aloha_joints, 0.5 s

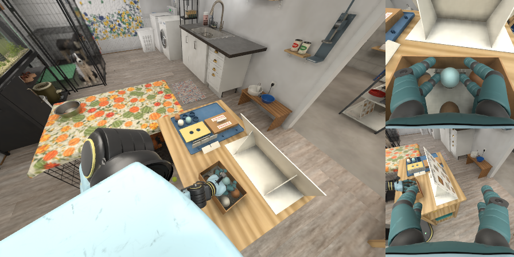R joints 12 41 22 113 -87 90 -128, 476 -287 391, 47 73 -49, 84 -55 -2, 112, tips 19 -66 131, 19 66 131, -19 66 131, -19 -66 131. L joints -39 7 -20 118 -41 -26 130, 376 134 67, 84 -7 -53, -8 -100 0, 50, tips 18 33 131, 19 -33 131, -19 -26 131, -19 27 131. Torso joints 850. Base. Head 52 49. Camera 100 60 707, 41 52 -75, 78 -62 0
[-0.688, 0.125, -0.349, 2.063, -0.720, -0.455, 2.268, 0.45, 0.018, 0.033, 0.131, 0.019, -0.033, 0.131, -0.019, -0.026, 0.131, -0.019, 0.027, 0.131, 0.205, 0.714, 0.389, 1.965, -1.521, 1.573, -2.226, 1.00, 0.019, -0.066, 0.131, 0.019, 0.066, 0.131, -0.019, 0.066, 0.131, -0.019, -0.066, 0.131, 0.850, 0.000, 0.000, 0.000, 0.899, 0.852]

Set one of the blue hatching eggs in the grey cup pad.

[-0.689, 0.120, -0.347, 2.053, -0.724, -0.448, 2.270, 0.45, 0.018, 0.033, 0.131, 0.019, -0.033, 0.132, -0.019, -0.033, 0.131, -0.019, 0.034, 0.131, 0.204, 0.714, 0.390, 1.965, -1.520, 1.573, -2.227, 1.00, 0.019, -0.066, 0.131, 0.019, 0.066, 0.131, -0.019, 0.066, 0.131, -0.019, -0.066, 0.131, 0.850, 0.000, 0.000, 0.000, 0.899, 0.852]
